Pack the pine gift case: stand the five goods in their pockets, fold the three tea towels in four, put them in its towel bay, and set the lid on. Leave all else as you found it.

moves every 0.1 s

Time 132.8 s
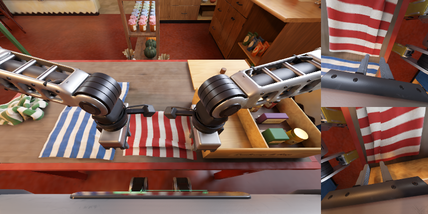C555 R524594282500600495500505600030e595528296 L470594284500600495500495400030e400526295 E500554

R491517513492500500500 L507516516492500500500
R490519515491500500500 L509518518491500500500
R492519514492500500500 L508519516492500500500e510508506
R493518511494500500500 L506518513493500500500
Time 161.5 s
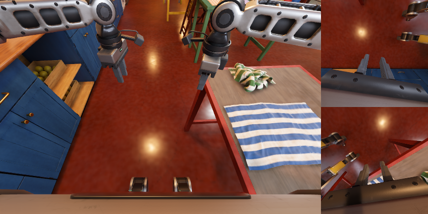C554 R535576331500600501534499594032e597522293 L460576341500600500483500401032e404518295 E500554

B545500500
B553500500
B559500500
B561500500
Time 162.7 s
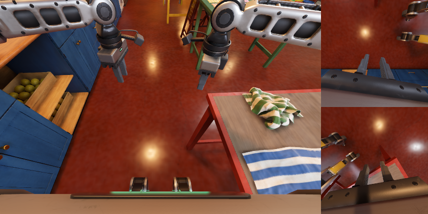C555 R535577331500600500534500594032e597521294 L460577341500600500483500401032e403517297 E500554

B502500483
B504500476
R501500500 L501500501 B505500470
B506500464
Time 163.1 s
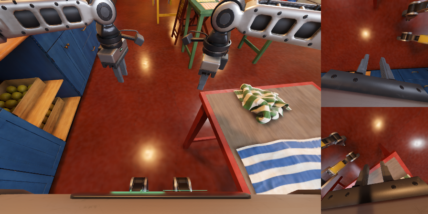C555 R536577331500600500534500594032e596521295 L461577341500600500483500401032e403517295 E500554

B507500457
B508500451
B509499446
R501500500 B509499441
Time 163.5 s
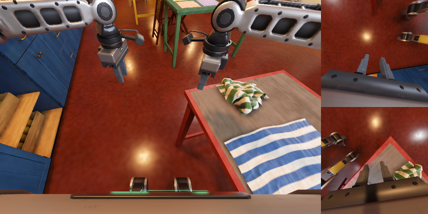C555 R536577331500600500534500594032e596521295 L461577341500600500483500401032e402517294 E500554

L501500500 B510499436
L501500500 B511500431
B511500427
B511499424
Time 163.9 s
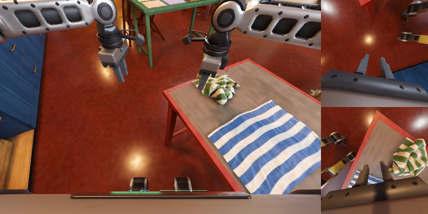C555 R536577331500600500534500594032e595521296 L461577341500600500483500401032e402517293 E500554

B512499422
B513499420
B513499418
B513499417
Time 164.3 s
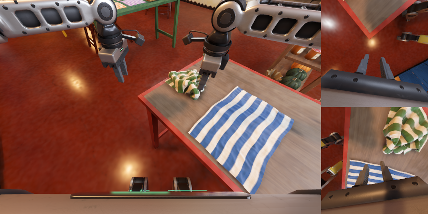C555 R536577331500600500534500594032e598521293 L461577341500600500483500401032e404517297 E500554

R501500499 B513499417
B513499417
B512499418
B512499419
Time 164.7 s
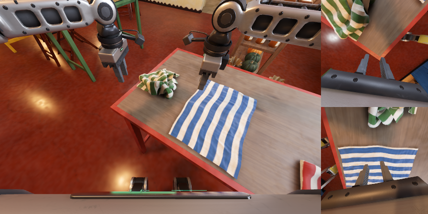C555 R536577331500600500534500594032e595521296 L461577341500600500483500401032e402517293 E500554

B512499421
B512499424
B511499427
B511499431
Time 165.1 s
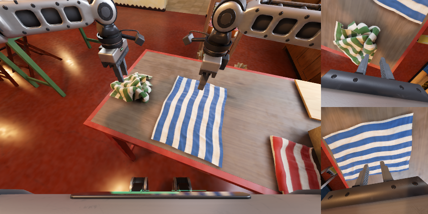C555 R536577331500600500534500594032e596521295 L461577341500600500483500401032e402517294 E500554

B510500435
B509500440
R499500500 B508499445
B508499450
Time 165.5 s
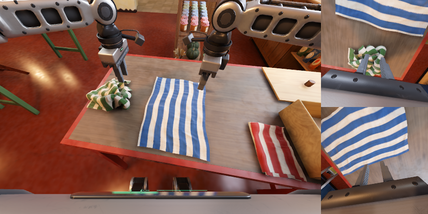C555 R536577331500600500534500594032e596521295 L461577341500600500483500401032e403517295 E500554

L500500500 B507500456
B506500462
R499500500 B505500469
B504500476
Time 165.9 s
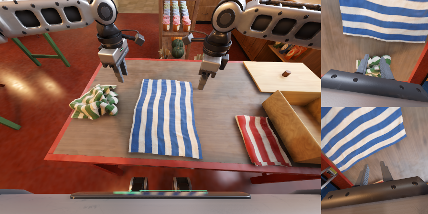C555 R536577331500600500534500594032e597522294 L461577341500600500483500401032e403517296 E500554

L499500500 B502500483
R499499500 L498500499 B501500489
R499499500
hold
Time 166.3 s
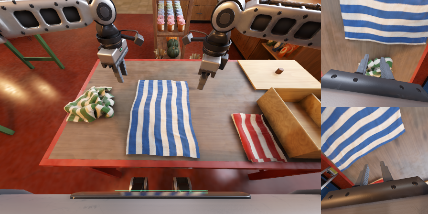C555 R535577331500600500534500594032e597521294 L460577341500600500483500401032e404518297 E500554

hold
hold
hold
R500501502 L501501501
R499502504500499500500 L501502503
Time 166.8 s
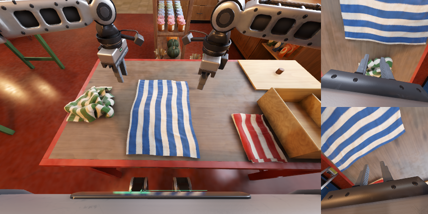C555 R535577331500600500534500594032e597522294 L460577341500600500483500401032e404518297 E500554

R499505506500498500500 L502505505500499500500
R498507509500497500500 L504507507
R498508512500497500500 L505508510500499500500
R498509515500496500500 L506509512500498500500
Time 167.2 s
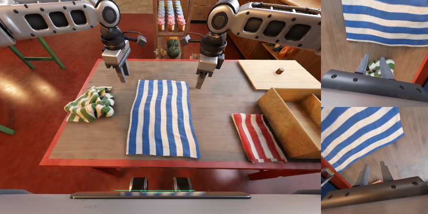C555 R535579335500600500530500595032e595523295 L462579344500600500485500401032e406519298 E500554

R497512517500495500500 L507512514500497500500
R496514519500495500500 L507513515
R496514521500494500500 L508513516500498500500
R496513521500494500500 L508514516500497500500
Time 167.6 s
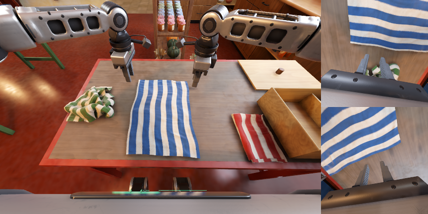C555 R533584342500600500524500597032e589526299 L465584350500600500488500401032e413522302 E500554

R496513520501495500500 L508514516501497500500
R496513520501495500500 L508514516501498500500
R497514521500494500500 L508513517500498500500
R497514521500494500500 L508513517500497500500
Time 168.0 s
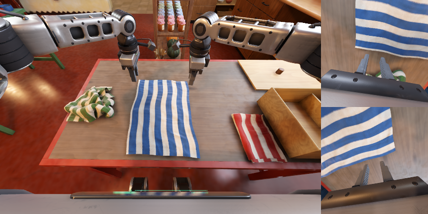C555 R532590351500600500515500599032e582529302 L468590357500600500492500400032e421526305 E500554

R496514520501495501500 L508514516500497500500
R496514519501495500500 L507514515501498500500
R497514518500495500500 L506515514501498500500
R497515517500496500500 L505515514
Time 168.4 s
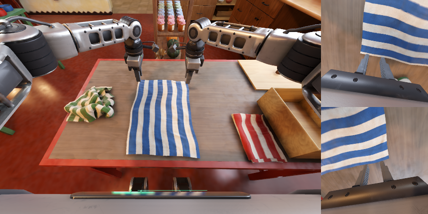C555 R530597361500600500506500600032e574533305 L472597364500600500496500400032e430531307 E500554

R498516515501497500500 L505516512500499500500
R499517512501498500500 L504516511500499500500
R500517509500499500500 L502517509
R499515508 L501516507
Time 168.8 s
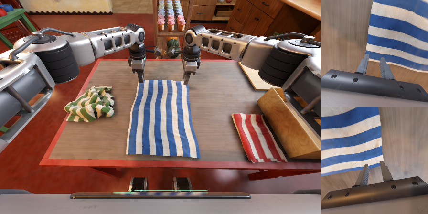C555 R529605366500600500503500600032e567537306 L473605369500600499497499400032e440536307 E500554

R500514505 L500514505
R500512504 L500512504
R500509503 L501509503
R500506501 L500506502
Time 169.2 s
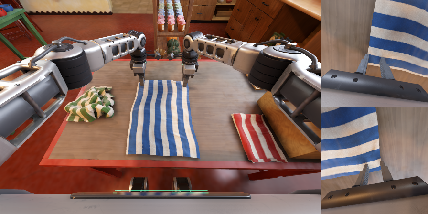C555 R529610368500600500502500600032e563540306 L473610371500600500497500400032e446539306 E500554

R500504500 L500505500
R500503500 L500503500
R500502501 L500502500
hold
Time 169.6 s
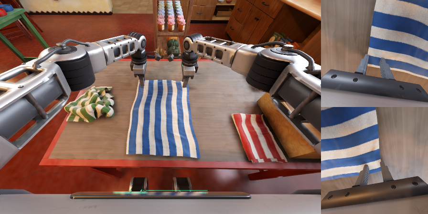C555 R529611368500600500503500600032e562541306 L473611371500600500497500400032e446540306 E500554

R499501500 L500501500500499500500
hold
hold
R500501500
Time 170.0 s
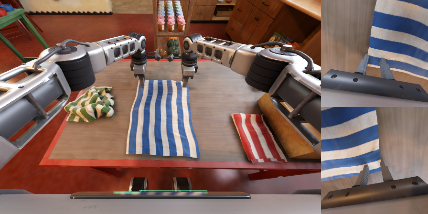C555 R529611368500600500503500600032e562541306 L473611371500600500498500400032e446540306 E500554

R500501500500500500495 L500502500500500500496
R500501499 L500502499
R500501498500500500496e503498500 L500502498500500500494
R500501498e504497499 L500502498
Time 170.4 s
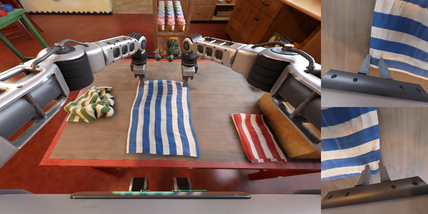C555 R529612368500600500502500600024e562541306 L474611371500600500498500400023e445540306 E500554

R500501498500500500496e504499499 L499502498500500500497
R501501498e504500499 L499502497
R501502498500500500496e504498500 L499502497499500500496
R500501498e503499500 L499502497
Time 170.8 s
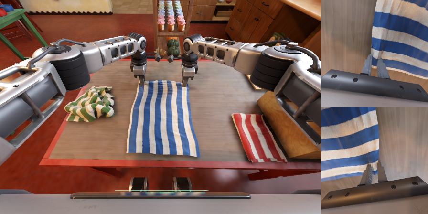C555 R529611367500600501502499600015e564540306 L473611370500600500498500400016e443540307 E500554

R500501498500500500496 L500502497500500500496
R500502497
R500501497499500500496 L499502497500500500496
R500501496 L499502495499500500500e493496500
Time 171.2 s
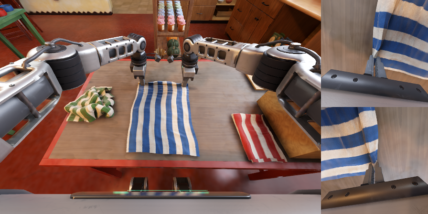C555 R529611366500600500502500600005e565540306 L473611369500600501498501400006e441540307 E500554

R500501495500500500497 L499502494499500500497
R501501495 L500502495
hold
hold
